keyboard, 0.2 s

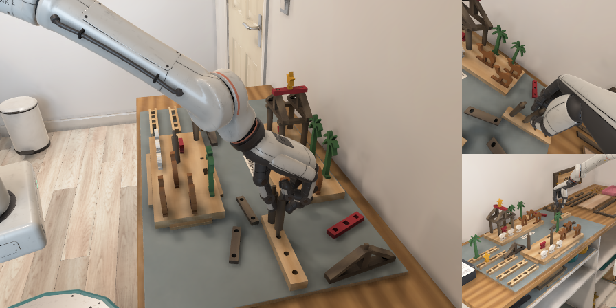R 99 497 579, 0 100 0, 98 0 22, 11, tips 22 50 177, 34 81 178, 9 83 178, -14 57 93, -30 55 84. Base. Camera 630, -1 54 84, 100 1 0

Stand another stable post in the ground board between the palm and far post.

> a1 r38 w2 x11 thumb 1 4 -1 index -1 -2 0 middle 0 -2 -1 ring 0 0 -3 little 1 1 -3
